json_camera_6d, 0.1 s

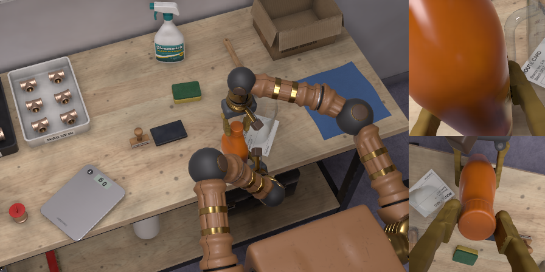R 91 -24 1716, -1 55 84, -95 25 -18, 38. L 91 63 1840, -46 -46 76, 87 -40 28, 60. Camera 1697, 1 -55 -84
{"right": {"position": [0.091, -0.024, 1.716], "rotation": [0.312, 0.797, -0.517, -0.950, 0.254, -0.182], "gripper": 0.038}, "left": {"position": [0.091, 0.063, 1.840], "rotation": [-0.173, -0.793, -0.584, 0.873, -0.399, 0.282], "gripper": 0.060}}

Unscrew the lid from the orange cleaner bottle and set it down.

{"right": {"position": [0.090, -0.024, 1.715], "rotation": [0.678, 0.619, -0.397, -0.735, 0.562, -0.379], "gripper": 0.028}, "left": {"position": [0.091, 0.062, 1.837], "rotation": [-0.175, -0.788, -0.590, 0.873, -0.402, 0.278], "gripper": 0.050}}
